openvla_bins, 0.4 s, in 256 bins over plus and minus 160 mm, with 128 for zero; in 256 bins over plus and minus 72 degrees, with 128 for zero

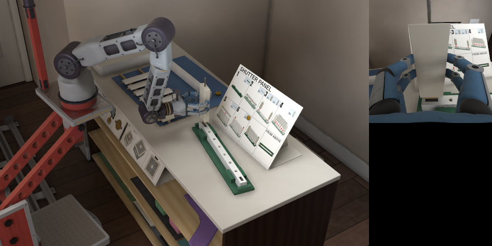R 83 -94 2236, 94 -20 28, 34 55 -76, 55, tips 19 -35 146, 18 36 146, -18 36 146, -18 -35 146. Base. Camera 1404, 0 -81 -58

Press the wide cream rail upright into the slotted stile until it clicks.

130 130 129 128 128 128 81 128 128 128 128 128 128 128 128 128 128 128 128 128 128 128
